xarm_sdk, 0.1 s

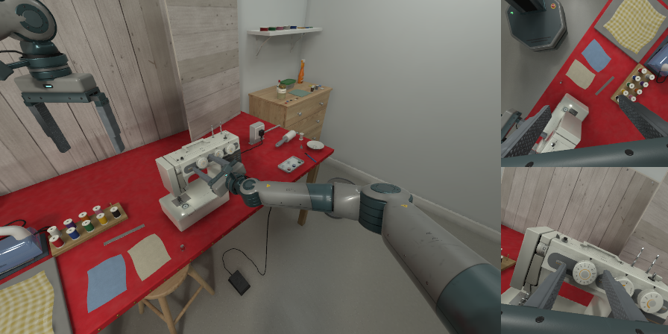R 782 190 254, 69 72 -10, 71 -65 28, 68. L 580 405 452, 0 0 -100, 0 100 0, 128. Camera 144 4 721, 80 1 -60, 2 -100 0
right.set_servo_cartesian([781.9, 189.6, 254.3, 109.0, -73.0, 117.8])
right.set_gripper_position(454)
left.set_servo_cartesian([580.1, 404.5, 451.7, -179.9, -0.1, -179.9])
left.set_gripper_position(850)

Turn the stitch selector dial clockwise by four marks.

right.set_servo_cartesian([782.8, 191.2, 254.1, 109.0, -73.0, 117.8])
left.set_servo_cartesian([580.0, 404.2, 451.8, -179.9, -0.1, -179.9])
